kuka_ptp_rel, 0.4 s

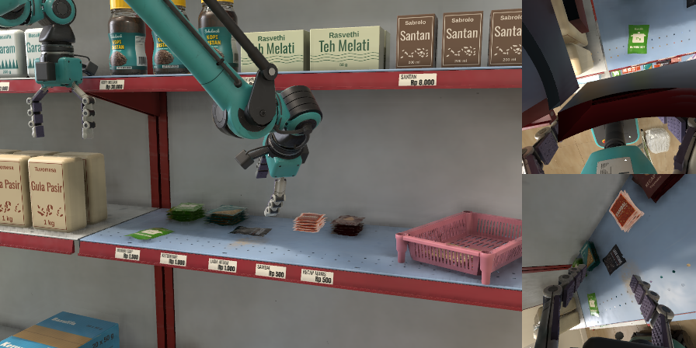R joints 40 60 136 47 81 8, 670 -472 732, 59 45 -67, -52 -41 -74, 80. L joints -26 31 121 0 90 26, 539 -72 843, 0 0 -100, 0 -100 0, 116. Torso joints 18. Camera -349 -863 935, 92 36 -15, 37 -93 -1

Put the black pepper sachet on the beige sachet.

R: PTP_REL {A1 -3.83, A2 6.78, A3 0.54, A4 -0.06, A5 -0.73, A6 0.76}
